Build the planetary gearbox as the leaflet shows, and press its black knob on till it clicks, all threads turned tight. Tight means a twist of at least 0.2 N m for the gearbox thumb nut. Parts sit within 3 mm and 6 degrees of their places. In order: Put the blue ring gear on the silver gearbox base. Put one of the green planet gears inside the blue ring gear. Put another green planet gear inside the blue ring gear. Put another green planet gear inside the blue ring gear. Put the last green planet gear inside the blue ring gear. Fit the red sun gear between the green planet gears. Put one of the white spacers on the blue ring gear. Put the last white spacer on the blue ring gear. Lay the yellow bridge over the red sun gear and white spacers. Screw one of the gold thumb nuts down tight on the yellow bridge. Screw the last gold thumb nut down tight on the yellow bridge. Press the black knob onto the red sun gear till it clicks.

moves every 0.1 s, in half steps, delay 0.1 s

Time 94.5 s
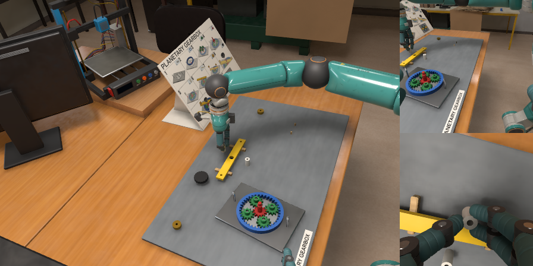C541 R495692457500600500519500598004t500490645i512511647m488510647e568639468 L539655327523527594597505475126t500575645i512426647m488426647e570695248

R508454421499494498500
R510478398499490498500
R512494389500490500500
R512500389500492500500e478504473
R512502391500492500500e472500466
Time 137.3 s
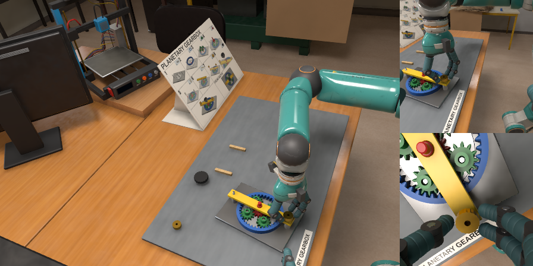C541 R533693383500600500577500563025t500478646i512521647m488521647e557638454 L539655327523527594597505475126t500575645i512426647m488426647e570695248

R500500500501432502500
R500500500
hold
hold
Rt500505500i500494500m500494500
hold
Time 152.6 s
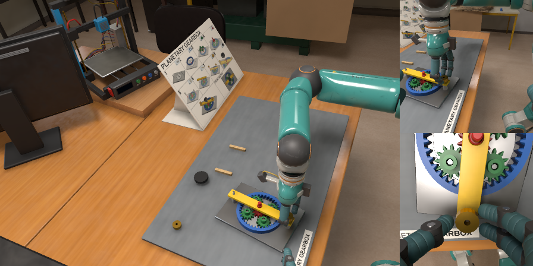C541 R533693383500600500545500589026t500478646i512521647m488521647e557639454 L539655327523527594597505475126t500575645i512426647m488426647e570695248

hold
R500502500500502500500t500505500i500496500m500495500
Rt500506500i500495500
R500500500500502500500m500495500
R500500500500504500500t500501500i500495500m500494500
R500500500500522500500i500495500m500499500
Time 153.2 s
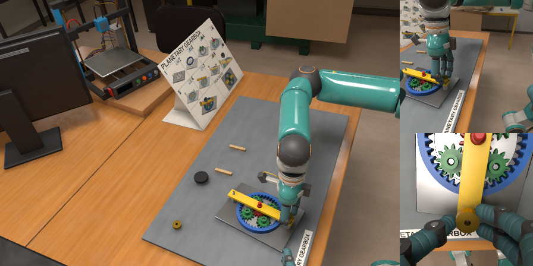C541 R534693383500600500545500589018t500482646i512517647m488517647e557639454 L539655327523527594597505475126t500575645i512426647m488426647e570695248

R501500502500544500500t500507497i500496498m500496498
R498500501499572498500t500514495i500493497m500492497e501496502
R498500501499594498500t500519492i500491495m500488495
R500500500500606500500t500517493i500490496
R501500502500610500500
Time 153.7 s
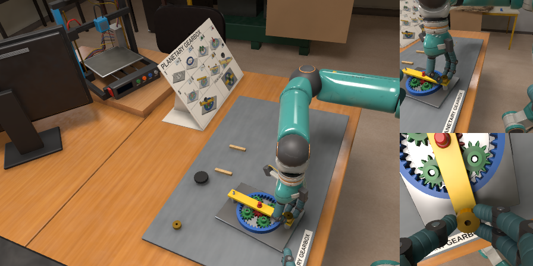C541 R533693383500600500588500548015t500483646i512515646m488516647e557639454 L539655327523527594597505475126t500575645i512426647m488426647e570695248

R501498502500608500500i500489496
R501498502500608500500e501494502
R501500502500610500500
R502500501500610500500
R502498501500608500500
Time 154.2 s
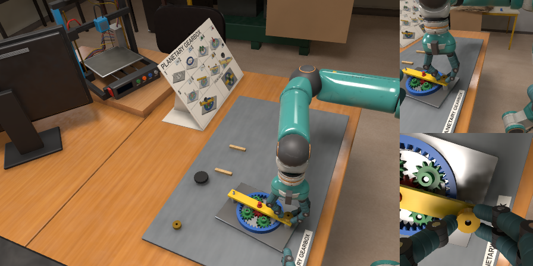C541 R533693383500600500588500452015t500483645i512515646m488516646e557639454 L539655327523527594597505475126t500575645i512426647m488426647e570695248

R502498499498608499500
R502500499498608499500e500496500
R502500499500610500500
R502498499500610500500
R500498500500610500500
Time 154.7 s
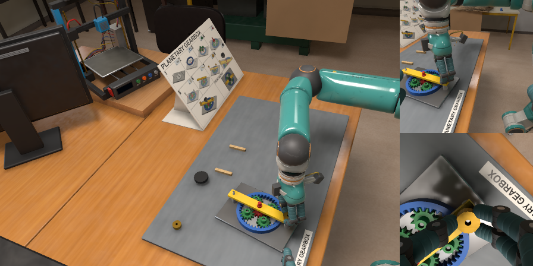C541 R534693384500600500507500400015t500483645i512515646m488516646e557639454 L539655327523527594597505475126t500575645i512426647m488426647e569696248

R500500500500608500500
R499500498500610500500e500496500
R499498498498610501500
R499498498498610501500
R499500498500608500500
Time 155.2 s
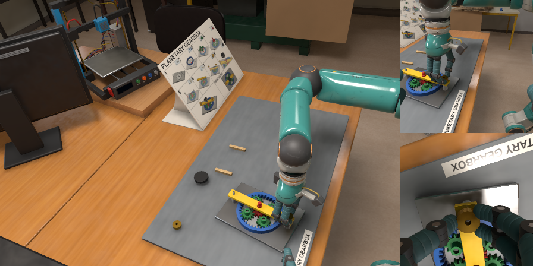C541 R534693383500600500420500440015t500483645i512515646m488516646e557639454 L539655327523527594597505475126t500575645i512426647m488426647e570695248

R499500498499608498500
R498498499498610501500e500496500
R498498499500610500500
R498500499500608500500
R498500501500610500500
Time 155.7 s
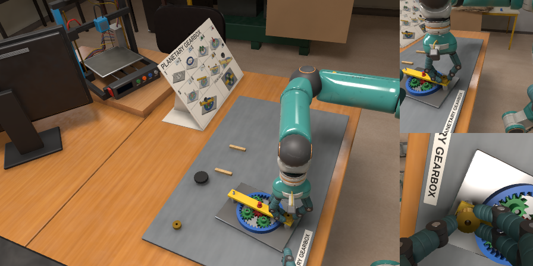C541 R534693383500600501406500535015t500483645i512515646m488516646e557639453 L539655327523527594597505475126t500575645i512426647m488426647e570695248

R498498501500610500500e501498502
R498500501500610500500
R498500501500608500500
R498498501500602500500
R498500501500564500500
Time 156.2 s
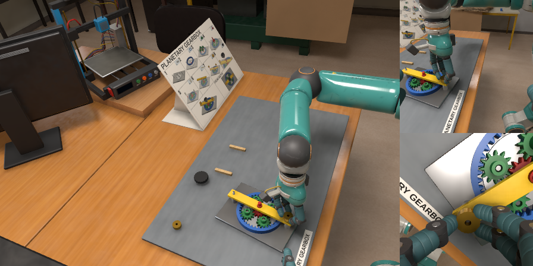C541 R534693383500600500479500598015t500483645i512515646m488516646e557640453 L539655327523527594597505475126t500575645i512426647m488426647e570696248

R499500502500524500500
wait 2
Rt500508497i500495498m500494498
R499498502t500499500i500499500m500499500
Rt500498500i500502500m500502500
R500498500500492500500t500498500i500503500m500503500
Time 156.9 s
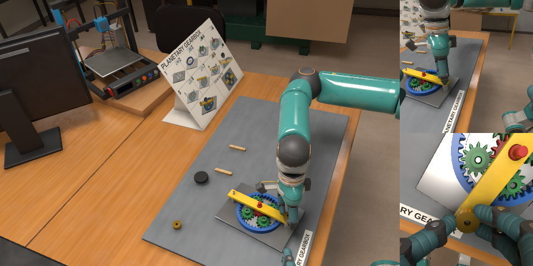C541 R534693383500600500498500600018t500481646i512516646m488516647e557640453 L539655327523527594597505475126t500575645i512426647m488426647e570695248

R500500500500454500500t500498500i500505500m500504500e501492502
R500500500500412500500i500503500
R502500499500392500500i500502500
R502500501500388500500
R502500501500388500500t500499500m500501500
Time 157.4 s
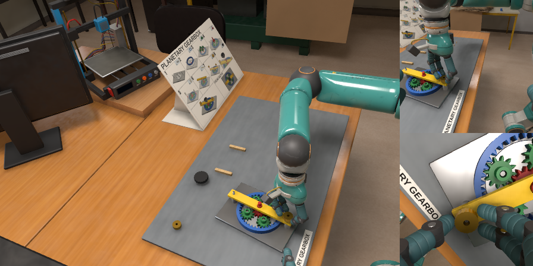C541 R534693383500600500431500573024t500479646i512519646m488520647e557639454 L539655327523527594597505475126t500575645i512426647m488426647e570696248

R500500500500388500500i500501500e501494502
R500502500501388502500
R501500502501388502500
R501500502500388500500
R500500500500386500500
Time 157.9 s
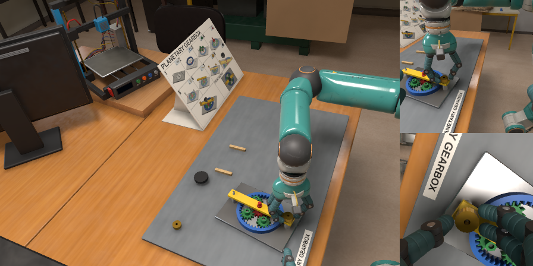C541 R534693383500600500402500478026t500478646i512520646m488521647e557639454 L539655327523527594597505475126t500575645i512426647m488426647e570696248

R500500500500386500500e499496498
R498500501500388500500
R498500501500388500500
R501500502500388500500
R500500500501386502500e500494500
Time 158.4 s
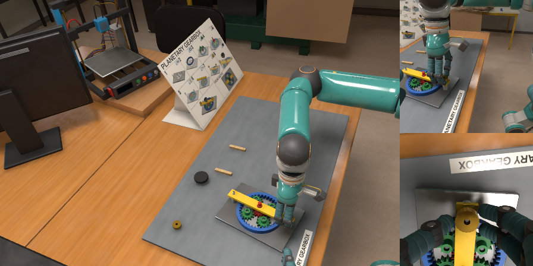C541 R534693383500600500469500405026t500478646i512520646m488521647e557639454 L539655327523527594597505475126t500575645i512426647m488426647e570695248

R498500501501388502500
R498500501500388500500
R500500500502386499500
R500500500501388502500
R499500498501388502500e500496500
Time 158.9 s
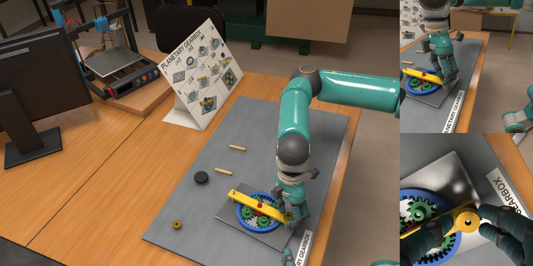C541 R534693383500600500566500425026t500478646i512520646m488521647e557639454 L539655327523527594597505475126t500575645i512426647m488426647e570696248

R499500498500388500500
R499500498500386500500
R500500500500388500500
R500500500501388502500
R500500500501388502500e499494498
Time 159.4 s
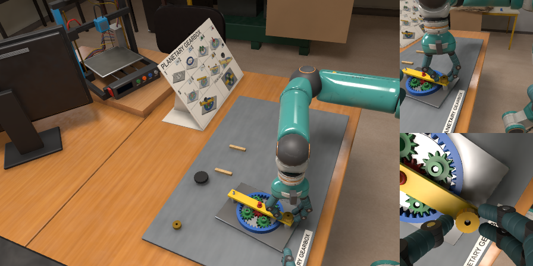C541 R533693383500600500598500518026t500478646i512520646m488521647e557639454 L539655327523527594597505475126t500575645i512426647m488426647e570695248

R499500498501386502500
R500500500500388500500
R502502499502394499500
R500500500500434500500
R500498500500474500500
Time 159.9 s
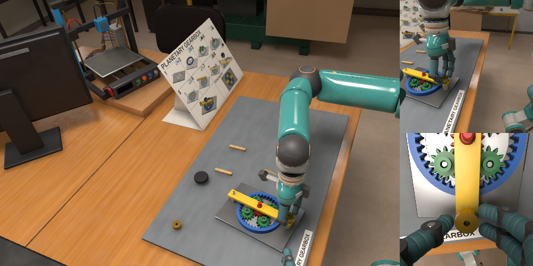C541 R534693383500600500547500588026t500478646i512520646m488521647e557639454 L539655327523527594597505475126t500575645i512426647m488426647e570695248

R500500500
hold
Rt500506500i500497501m500495500
Ri500496501
Rt500506499i500495500m500495500
Rt500501500i500494500m500494500
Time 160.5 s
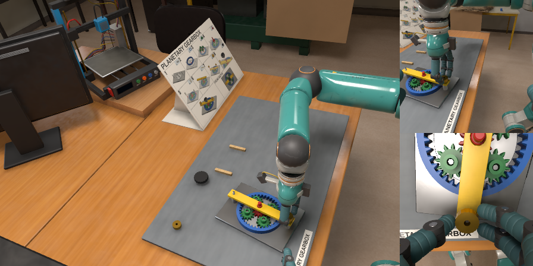C541 R534693383500600500545500590019t500481646i512518647m488517647e557639453 L539655327523527594597505475126t500575645i512426647m488426647e570695248

Rt500500499i500494499m500499499
Rt500503499i500499499m500498499
Rt500513495i500493497m500492497
Rt500522490i500487494m500485494
R500500500500508500500t500521491
R501498502500540500500
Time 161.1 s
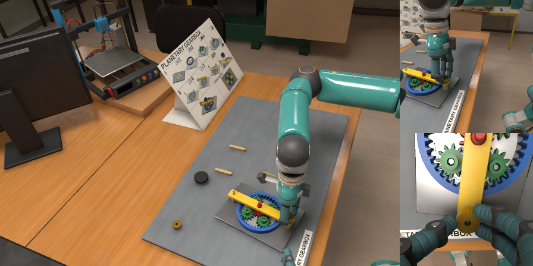C541 R533693383500600500546500589015t500483645i512515646m488515646e557639453 L539655327523527594597505475126t500575645i512426647m488426647e570695248

R501498502500576500500i500487495e501494502
R501498502500594500500t500521491i500486494m500485494
R501498502500598500500t500523489i500484493m500483493
R501498502500600500500t500524488i500483493m500482492
R501498502500600500500t500525487i500482492m500480491
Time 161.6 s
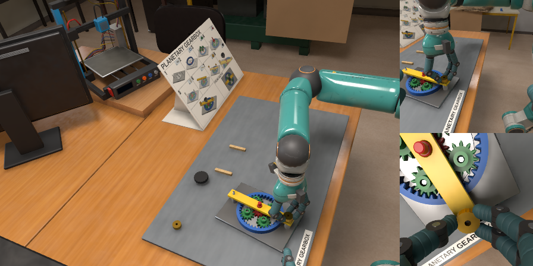C541 R533693383500600500596500527014t500483645i512514646m488515646e557639454 L539655327523527594597505475126t500575645i512426647m488426647e570695248

R501498502500598500500e501494502
R500498500500598500500m500481492
R500498500500598500500
R500498500500598500500
R502498499500598500500
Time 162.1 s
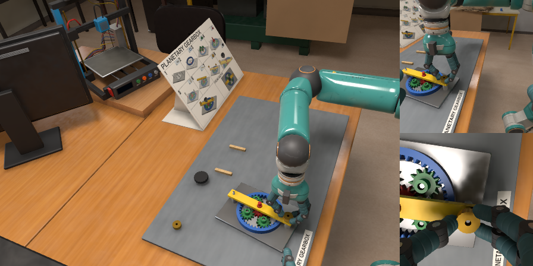C541 R533694383500600500581500442014t500484645i512515646m488515646e557639454 L539655327523527594597505475126t500575645i512426647m488426647e570696248

R502498499500600500500e500496500
R500498500500600500500
R500498500498596501500
R500498500498580501500
R500498500500564500500
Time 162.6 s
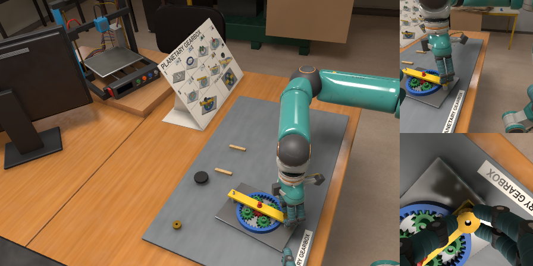C541 R534694384500600500509500400014t500484645i512515646m488515646e557639454 L539655327523527594597505475126t500575645i512426647m488426647e570695248

R499498498500556500500
R499498498500554500500e500494500
R500498500500552500500
R499498498500552500500
R499498498500554500500
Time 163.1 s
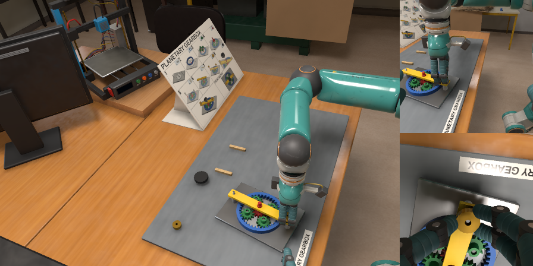C541 R534694384500600500460500408014t500484645i512514646m488515646e557639454 L539655327523527594597505475126t500575645i512426647m488426647e570695248

R499498498500554500500
R499498498500554500500
R499498498500554500500
R498498499500554500500e501494504
R498498499498554501500
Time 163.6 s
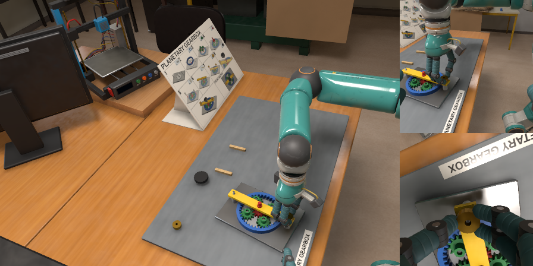C541 R534694383500600501421500438014t500484645i512514646m488515646e557639454 L539655327523527594597505475126t500575645i512426647m488426647e570695248

R498498499498554501500
R498498499500552500500
R498498499500540500500
R498498501500526500500
R498498501500520500500
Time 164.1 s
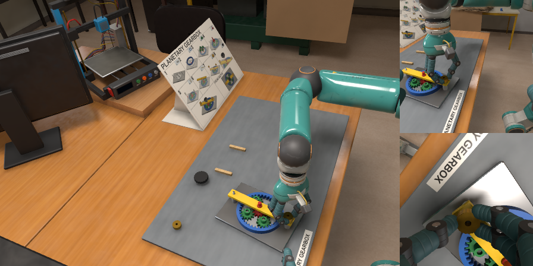C541 R534694383500600500404500473013t500484645i512513646m488515646e557639454 L539655327523527594597505475126t500575645i512426647m488426647e570695248

R496498501500518500500
R497498503500518500500t500525488i500484493m500479491
R497498503500518500500
R497498503500518500500
R497498503500518500500
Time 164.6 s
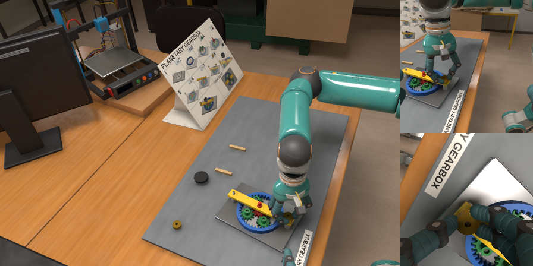C541 R534694383500600500401500489013t500484645i512512645m488516646e557640454 L539655327523527594597505475126t500575645i512426647m488426647e570695248

R500500500500494500500i500486494
hold
hold
hold
hold
R499500502500516500500
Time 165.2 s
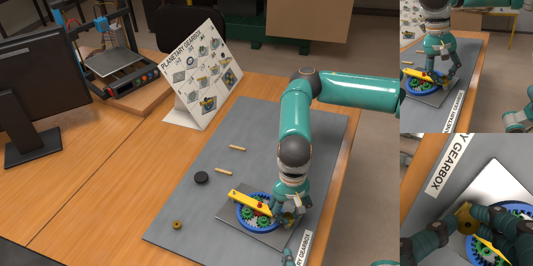C541 R534694383500600500401500486013t500484645i512512646m488516646e557640454 L539655327523527594597505475126t500575645i512426647m488426647e570695248

R498500501500528500500
R498500501500522500500
hold
hold
Rt500519491i500491496m500483493
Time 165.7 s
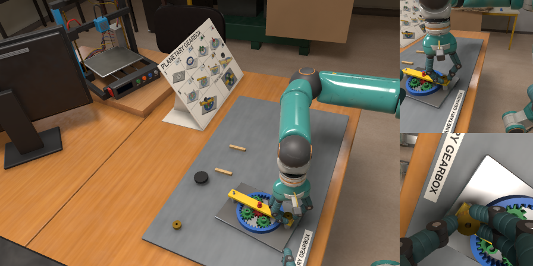C541 R534694382500600500400500499014t500483645i512511646m488517647e557640453 L539655327523527594597505475126t500575645i512426647m488426647e570695248

Rt500507498i500497499m500494498
R499500502500500500500t500499500i500501500m500501500
Rt500498500i500502500m500502500
Rt500497500i500503500m500503500
R501500502t500497500i500504500m500504500
R501498502t500492500i500513501m500507500
R501492502i500514501m500505500
R499478502t500496500
